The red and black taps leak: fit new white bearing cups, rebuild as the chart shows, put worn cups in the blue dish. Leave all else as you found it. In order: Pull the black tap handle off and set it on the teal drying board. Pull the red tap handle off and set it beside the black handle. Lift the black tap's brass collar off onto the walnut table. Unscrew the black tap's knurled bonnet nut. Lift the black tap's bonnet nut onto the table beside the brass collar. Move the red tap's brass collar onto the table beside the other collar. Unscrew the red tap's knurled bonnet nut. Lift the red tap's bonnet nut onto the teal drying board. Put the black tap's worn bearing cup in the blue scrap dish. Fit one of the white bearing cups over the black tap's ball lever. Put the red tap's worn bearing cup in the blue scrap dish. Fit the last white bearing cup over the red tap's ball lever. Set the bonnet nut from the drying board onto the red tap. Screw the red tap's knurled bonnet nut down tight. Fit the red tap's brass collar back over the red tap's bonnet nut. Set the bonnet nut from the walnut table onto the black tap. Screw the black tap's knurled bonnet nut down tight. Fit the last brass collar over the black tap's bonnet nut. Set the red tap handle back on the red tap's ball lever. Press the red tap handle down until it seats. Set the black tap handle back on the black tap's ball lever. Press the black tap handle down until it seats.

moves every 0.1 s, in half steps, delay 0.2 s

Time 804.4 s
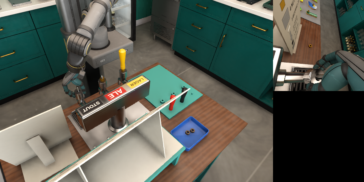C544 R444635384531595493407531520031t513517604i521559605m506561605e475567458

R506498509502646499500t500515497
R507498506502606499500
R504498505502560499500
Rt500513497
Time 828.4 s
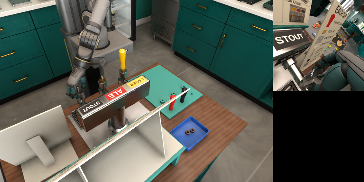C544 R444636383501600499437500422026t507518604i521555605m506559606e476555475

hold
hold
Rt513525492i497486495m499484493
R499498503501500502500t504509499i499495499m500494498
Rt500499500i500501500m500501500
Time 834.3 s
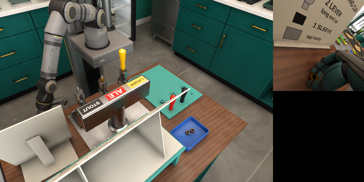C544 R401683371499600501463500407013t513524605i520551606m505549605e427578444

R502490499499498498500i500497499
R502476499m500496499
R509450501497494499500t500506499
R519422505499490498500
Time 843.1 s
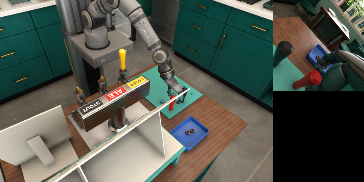C544 R547664403500600501562501422043t513512605i520567605m506567605e482569462

hold
hold
hold
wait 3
R497498499
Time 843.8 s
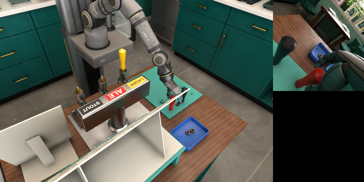C544 R547666403500600500562501422043t513512605i520567605m506567605e483570462

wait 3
Rt500503500i500497500m500498500
R498498501499500498500t500505500i500495500m500495500
Ri500495500
Rt500505500i500495500m500496500
R500498500t500504500i500495500m500496500
Rt500504500i500495500m500496500
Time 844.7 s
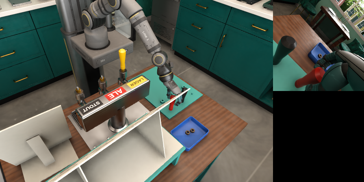C544 R547666403500600500562500422034t513516605i520562605m506563605e483569463

Rt500504500i500495500m500496500
Rt500505500i500495500m500496500
Rt500505500i500495500m500496500
Rt500500499i500499500m500496501
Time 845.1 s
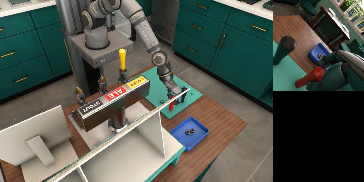C544 R547666403500600500562500422025t513520605i520557605m506559605e483569463

Rm500496500
R500496500t500505499i499496499m500499500
R500484500t501513497i499493498m499498498
R497466499t501516497i499493498m499497498
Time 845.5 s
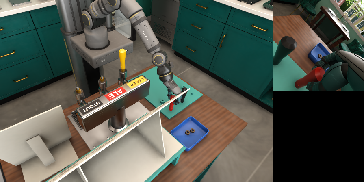C544 R547666403500600500562500422024t513519604i521556606m506555606e483569463

R496440500t501514497i499493498
R491418499500502500500m500495498
R482394499500506500500i498492498
R470376499500508500500t502513497
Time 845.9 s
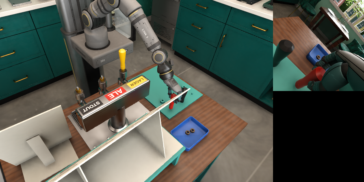C544 R547660403500600500562500422021t512522604i521555605m505556605e480565464

R456366498500510500500t502514497
R445364498501512502500t502516496i499491498m500494498
R436368498501514502500t502517495i499490497m500493497
R428372497503514501500
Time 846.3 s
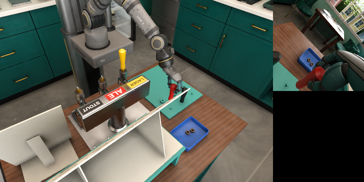C544 R541638403501600499558499419020t512522605i520555606m505556605e471556469

R417378497502514499500
R408384496500514500500m500493498
R399392496500514500500
R391400497501514502500
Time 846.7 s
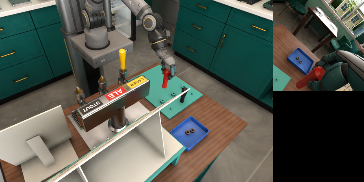C544 R529619402501600500552499414020t512522604i521555606m505555604e460548477

R382410496501514502500
R375422495503514501500
R368434493502514499500
R361448494502514499500
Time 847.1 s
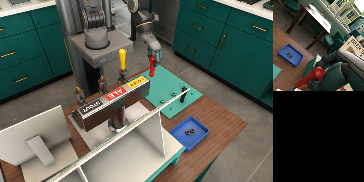C544 R511604402500600499545499411020t512522604i521555606m506556605e452544488

R358462495500514500500
R358476495501514502500
R360492494501514502500
R366508494501512502500
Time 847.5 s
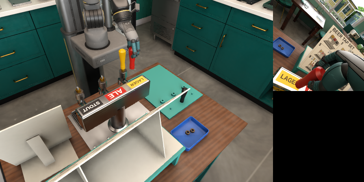C544 R489597402501600500538499408020t512522604i521555606m506556605e447542497

R386522495
R408530496500506500500
R438534497
R464534497
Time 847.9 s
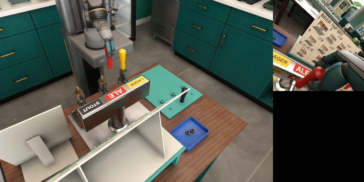C544 R470599401501600500533500406020t512522604i521555606m506556605e445542501

R484524498501502502500
hold
hold
hold
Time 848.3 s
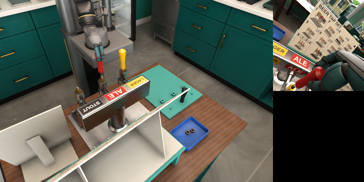C544 R466604401501600500532500405020t512522604i521555606m506556605e445542501

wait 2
Rt503516495i498490497
hold
R501500497
hold
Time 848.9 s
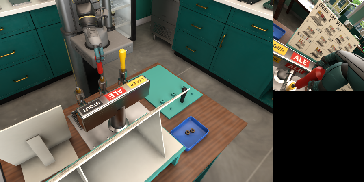C544 R466604401500600500532500405020t513522604i521555606m506555605e445542501

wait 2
R502500499
R502504499499500498500
R501508502
R501512502497500497500
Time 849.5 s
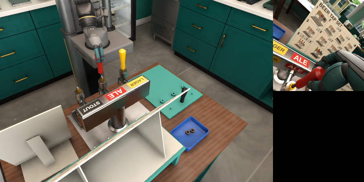C544 R466604401500600500532500405020t513522604i521555606m506555605e445542501

R499512503497500497500
R499512503497500497500
R498512501497500497500
R500512500
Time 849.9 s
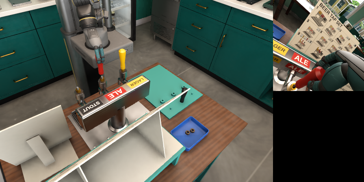C544 R466606401502600498532498405020t513522604i521555606m506555605e445542502

R500512500499500498500
R502510499
R502510499
R501510497
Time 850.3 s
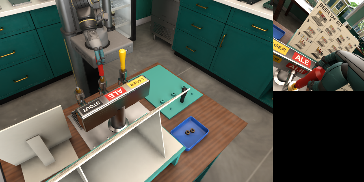C544 R466608402503600497532497405020t513522604i521555606m506555605e445542502

R499512498
R499512498
R500514500
R500514500
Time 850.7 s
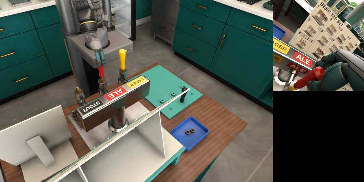C544 R466609401503600497532497405020t513522604i521555606m506555605e445542501

R500512500
R501508497
hold
hold
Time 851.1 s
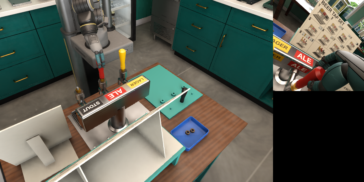C544 R466612402503600497532497405020t513522604i521555606m506555605e445542501

hold
R500502500t501512497i498492498m500495498
R500502500500498500500t500504499i499497499m500498499
Rt500499500i500501500m500501500
Rt500499500i500501500
Rt500499500i500502500m500502500
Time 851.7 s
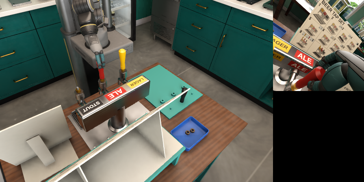C544 R466612402503600497533496406022t513521604i520555606m506556605e445542501

R499500498t500498500i500503500m500503500
R499486498t500495500i500507500m500506500
R499472498500502500500t500493500i500508500m500508500
R501456497t500495500m500506500
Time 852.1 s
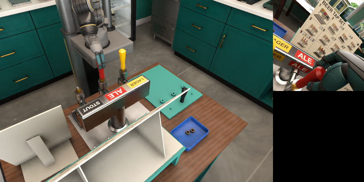C544 R466611402503600497533497406030t512518605i521561606m506560605e445542501

R500448500i500503500
R496452512503500503500
R492462523504500505500
R489478531504500505500
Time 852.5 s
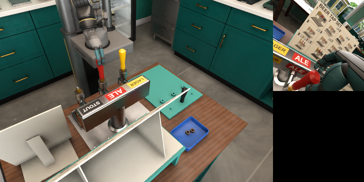C544 R466604402503600497532497405038t512514604i521565606m506565605e444542503

R490490528504500505500
R492498518
hold
R499500503
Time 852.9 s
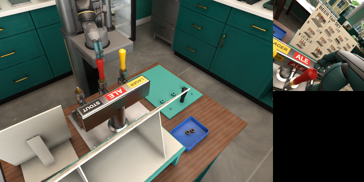C544 R464602407500600500532499405038t512514605i521565606m506565605e444543507

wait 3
R499500498
R498502496
R498504494
R498508494
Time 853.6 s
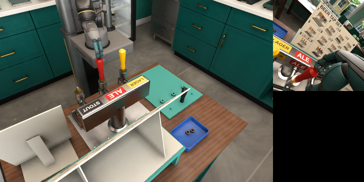C544 R464602407500600500532500405038t512514605i521565606m506565605e444543508

R498510496
R499512498
R499514498
R500518500i499499500
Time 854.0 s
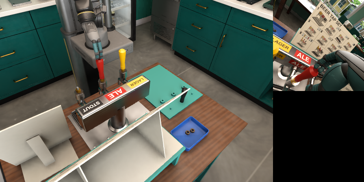C544 R463603407500600500532500405038t512514605i521565606m506565605e444543507

R500522500
R500526500i499499500
R500528500
R500530500
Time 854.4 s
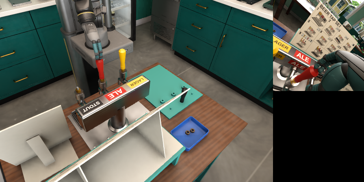C544 R464603407501600498532498405038t512514604i520565605m506565605e444542507

R501500497503500501500m500500501
hold
hold
hold
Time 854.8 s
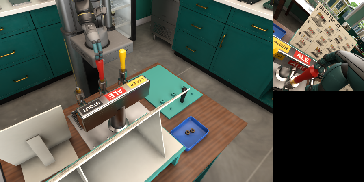C544 R464603406501600497532497405038t512514604i520564605m505564605e444543508

Ri500501500
Rm500501501
R500500500504500500500t500498500i500503500m500504501
R504490498
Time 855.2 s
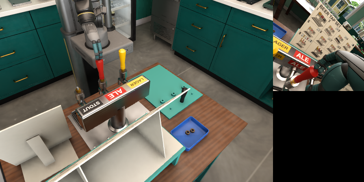C544 R464603406501600498532498405038t512514604i520564605m505564605e444543507

R517484495m499504500
R544482486503498501500m500502500
R573490479501494502500m500500499
R605504477500490500500
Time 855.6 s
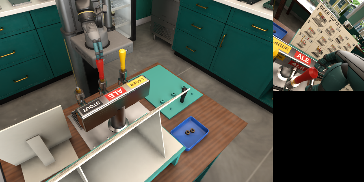C544 R466601406500600500532500405043t512512604i520567605m505568606e444542506

R625516478500486500500
R638528483500482500500
R640536489500480500500
R641542497502480499500
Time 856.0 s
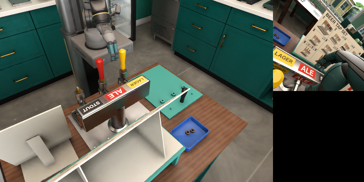C544 R486604402499600500540501408043t512512604i520567605m505568605e447542499

R639548502502480499500
R639552506499480498500
R636556512499478498500
R634560517499478498500
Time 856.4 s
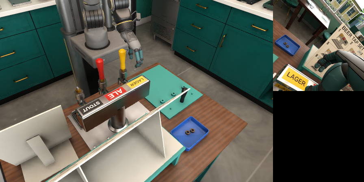C544 R508611402499600501549501413043t512512604i520567605m505568605e451543488

R631562520500480500500
R628566524500480500500
R625570527500480500500
R622574530500478500500
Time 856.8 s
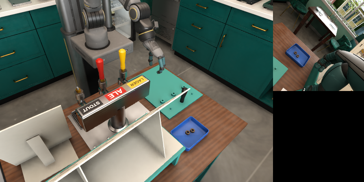C544 R529621405498600501559502419043t512512604i520567605m505568605e459547478

R619578532500478500500
R615584533501480497500
R609588536501480497500
R601596537501482497500
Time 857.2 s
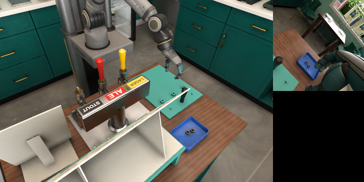C544 R548633410498600502568502426043t512512604i520567605m505568605e470554471

R590604535500484500500
R567610527500488500500
R544610519
R523602510499494498500
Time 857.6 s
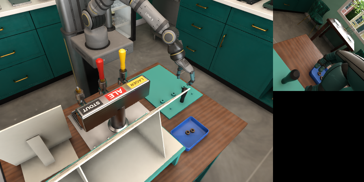C544 R561648415498600502573503432043t512512604i520567605m505568605e481564467

R509590505
R502568499
R500548500
R497526499
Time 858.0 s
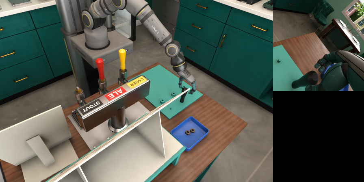C544 R564663416498600502575502434043t512512604i520567605m505568605e488571466

hold
hold
hold
hold
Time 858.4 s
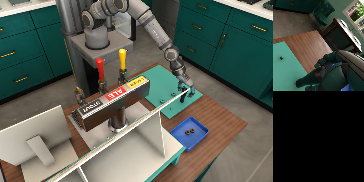C544 R564666416499600502575502434043t512512604i520567605m505568605e489573465

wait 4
R497496499497500499500t500504500i500496500m500496500
R497494499497500497500t500505500i500495500m500495500
hold
R500496500t500505500i500495500m500495500
Rt500504500i500495500m500495500
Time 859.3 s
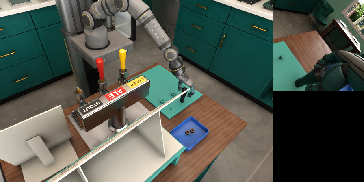C544 R564665416500600500575500434035t512516605i520563605m505563605e489572466

Rt500504500i500495500m500495500
Rt500504500i500495500m500495500
Rt500504500i500495500m500495500
Rt500505500i500495500m500495500
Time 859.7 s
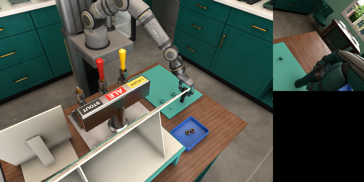C544 R564665416500600500575500434025t513520605i520557605m505558605e489572466

Rt500500499i500500499m500498500
Rt501507498i500497499m500498499
R497498499t501514496i499494498m500496498
R497484499t502519495i499492498m500494497
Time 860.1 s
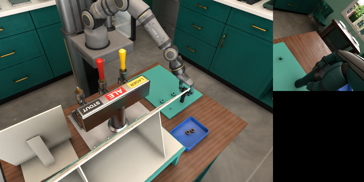C544 R564665416500600500575500434023t512520604i520556605m505555605e489572466

R497466499t501517496i499492498m500493497
R493442494500502500500i499491498
R487420488500504500500
R469400478500506500500
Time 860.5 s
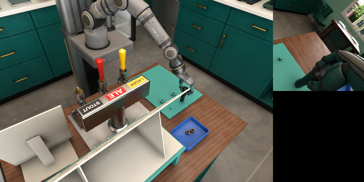C544 R563661416500600500575500434021t513522604i520556605m506555605e488570467

R454388467500508500500
R436384459500510500500
R426384455500512500500
R415390450500514500500
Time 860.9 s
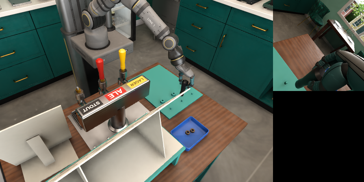C544 R556643411500600500572500430021t512522604i520555606m506555605e479562468

R409394451500516500500
R402402451501516502500
R396406451501516502500
R390412452501516502500
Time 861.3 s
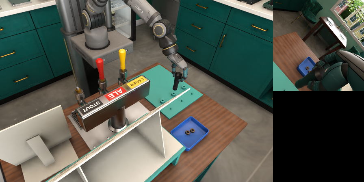C544 R542626403500600499566499424021t512522604i520555606m506555605e468554470

R386416453500516500500
R382422455500518500500t503516495
R379428456500518500500
R376434460501516502500
